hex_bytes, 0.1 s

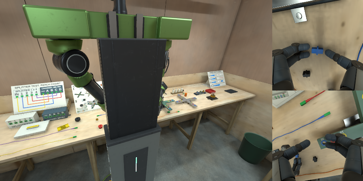R 168 641 1087, -13 96 26, 99 12 5, 35, tips 0 -27 129, 12 26 131, -12 26 131. L 45 723 986, -1 100 2, -12 -2 99, 36, tips 0 27 129, 12 -26 130, -12 -26 131. Base. Camera 1543, 1 42 91, 100 -1 0

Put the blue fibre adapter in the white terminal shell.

800800800800800800B7B800800800800800800800800800800800800800800800B6B800800800800800800800800800800800800
